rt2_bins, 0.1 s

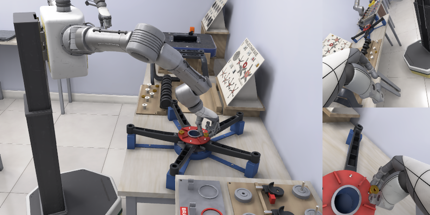R 545 -506 888, 0 0 -100, 97 -25 0, 18, tips 16 33 134, 26 66 135, 7 67 135, -11 47 60. L 365 579 1093, 0 0 -100, -17 99 0, 4, tips 17 -36 122, 19 -66 124, 7 -47 80, -11 -43 71. Base. Camera -116 -1516 1620, 36 81 -46, 92 -38 4

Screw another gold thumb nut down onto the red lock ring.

0 128 128 128 128 128 128 248 127 128 129 128 128 128 128 128 128 128 128 128 128 128 128 128 128 128 246 128 128 128 128 128 128 128 128 128 128 128 128 128 128 128
